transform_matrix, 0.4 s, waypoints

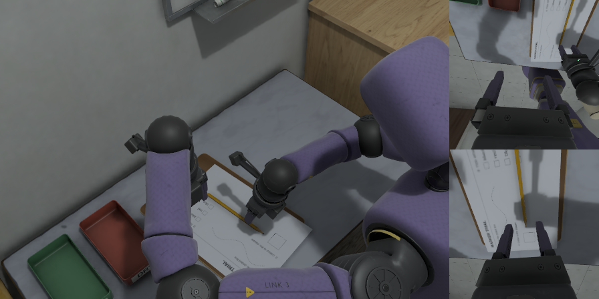R 402 72 75, 30 6 -95, 12 -99 -3, 39. L 399 242 279, 0 0 -100, 0 -100 0, 68. Camera -9 461 972, 50 -39 -77, -66 -75 -6
right matrix: 0.946 0.123 0.299 0.402 0.109 -0.992 0.063 0.072 0.305 -0.027 -0.952 0.075; gripper: 0.039
left matrix: 1.000 0.000 -0.002 0.399 0.000 -1.000 -0.001 0.242 -0.002 0.001 -1.000 0.279; gripper: 0.068

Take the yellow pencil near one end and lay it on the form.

right matrix: 0.891 0.134 0.434 0.385 0.071 -0.985 0.158 0.060 0.449 -0.110 -0.887 0.139; gripper: 0.068
left matrix: 1.000 0.000 -0.001 0.399 0.000 -1.000 0.000 0.242 -0.001 0.000 -1.000 0.279
